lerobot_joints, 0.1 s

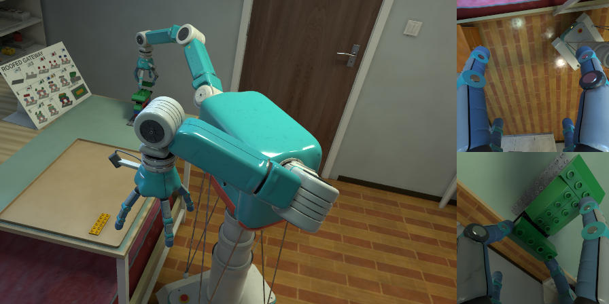R joints 37 123 -89 62 144 -69 -26, 126 -817 940, -1 0 -100, 80 -60 -1, 57, tips 0 -39 123, 75 0 122, 0 31 122, -75 0 122. L joints 122 72 -86 84 -60 108 -49, 450 315 1180, 0 0 -100, 1 -100 0, 126, tips 0 73 123, 73 0 123, 0 -73 123, -73 0 123. Torso joints 378. Base. Camera 631 818 1702, -45 -70 -55, -88 46 14
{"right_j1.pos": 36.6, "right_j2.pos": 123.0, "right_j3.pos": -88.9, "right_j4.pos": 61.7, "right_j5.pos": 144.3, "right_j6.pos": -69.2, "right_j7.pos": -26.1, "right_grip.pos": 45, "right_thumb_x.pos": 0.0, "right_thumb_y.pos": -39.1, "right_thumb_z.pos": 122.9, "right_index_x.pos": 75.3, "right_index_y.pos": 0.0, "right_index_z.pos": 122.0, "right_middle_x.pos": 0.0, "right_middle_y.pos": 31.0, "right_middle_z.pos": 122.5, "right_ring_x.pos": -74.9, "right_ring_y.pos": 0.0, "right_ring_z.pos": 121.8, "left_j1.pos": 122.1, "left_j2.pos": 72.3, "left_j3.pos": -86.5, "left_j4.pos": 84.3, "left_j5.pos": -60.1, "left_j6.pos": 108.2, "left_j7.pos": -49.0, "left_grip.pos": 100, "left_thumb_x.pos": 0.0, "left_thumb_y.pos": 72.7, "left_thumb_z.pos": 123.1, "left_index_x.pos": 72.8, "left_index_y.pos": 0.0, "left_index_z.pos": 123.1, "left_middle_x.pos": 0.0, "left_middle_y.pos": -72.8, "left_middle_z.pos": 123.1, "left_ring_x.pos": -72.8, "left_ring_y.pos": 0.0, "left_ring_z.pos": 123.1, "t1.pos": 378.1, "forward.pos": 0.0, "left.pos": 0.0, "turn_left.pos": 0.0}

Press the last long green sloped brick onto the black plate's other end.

{"right_j1.pos": 36.5, "right_j2.pos": 122.7, "right_j3.pos": -89.4, "right_j4.pos": 61.1, "right_j5.pos": 144.4, "right_j6.pos": -68.9, "right_j7.pos": -27.1, "right_grip.pos": 33, "right_thumb_x.pos": 0.0, "right_thumb_y.pos": -6.9, "right_thumb_z.pos": 110.2, "right_index_x.pos": 75.2, "right_index_y.pos": 0.0, "right_index_z.pos": 122.0, "right_middle_x.pos": 0.0, "right_middle_y.pos": -9.8, "right_middle_z.pos": 97.8, "right_ring_x.pos": -75.4, "right_ring_y.pos": 0.0, "right_ring_z.pos": 122.0, "left_j1.pos": 122.1, "left_j2.pos": 72.3, "left_j3.pos": -86.5, "left_j4.pos": 84.3, "left_j5.pos": -60.1, "left_j6.pos": 108.2, "left_j7.pos": -49.0, "left_grip.pos": 100, "left_thumb_x.pos": 0.0, "left_thumb_y.pos": 72.7, "left_thumb_z.pos": 123.1, "left_index_x.pos": 72.8, "left_index_y.pos": 0.0, "left_index_z.pos": 123.1, "left_middle_x.pos": 0.0, "left_middle_y.pos": -72.8, "left_middle_z.pos": 123.1, "left_ring_x.pos": -72.8, "left_ring_y.pos": 0.0, "left_ring_z.pos": 123.1, "t1.pos": 378.1, "forward.pos": 0.0, "left.pos": 0.0, "turn_left.pos": 0.0}
